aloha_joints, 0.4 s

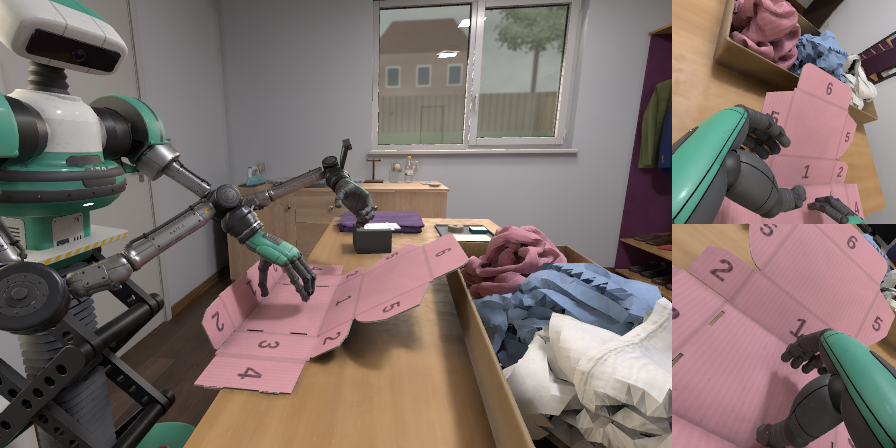R joints 37 12 -47 103 2 -87 50, 511 9 834, 3 4 -100, 100 -1 3, 76, tips 15 1 124, 21 92 125, 4 93 125, -12 93 121, -28 95 107. L joints 49 12 14 67 59 -91 33, 630 202 975, -15 -94 -29, -92 2 40, 46, tips 15 -16 125, 21 -77 125, 5 -77 125, -12 -78 121, -27 -80 109. Torso joints 245. Base. Camera 709 -684 1131, -13 97 -21, 99 13 -1
[0.860, 0.216, 0.245, 1.174, 1.038, -1.590, 0.571, 0.48, 0.015, -0.016, 0.125, 0.021, -0.077, 0.125, 0.005, -0.077, 0.125, -0.012, -0.078, 0.121, -0.027, -0.080, 0.109, 0.638, 0.201, -0.828, 1.799, 0.032, -1.518, 0.874, 0.79, 0.015, 0.001, 0.124, 0.021, 0.092, 0.125, 0.004, 0.093, 0.125, -0.012, 0.093, 0.121, -0.028, 0.095, 0.107, 0.245, 0.000, 0.000, 0.000]

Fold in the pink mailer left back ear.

[0.857, 0.215, 0.244, 1.177, 1.035, -1.586, 0.568, 0.48, 0.015, -0.016, 0.124, 0.021, -0.078, 0.125, 0.004, -0.077, 0.125, -0.012, -0.078, 0.121, -0.027, -0.079, 0.109, 0.621, 0.205, -0.845, 1.762, 0.019, -1.472, 0.898, 0.79, 0.015, 0.001, 0.124, 0.021, 0.092, 0.125, 0.004, 0.093, 0.125, -0.012, 0.094, 0.121, -0.028, 0.095, 0.107, 0.245, 0.000, 0.000, 0.000]
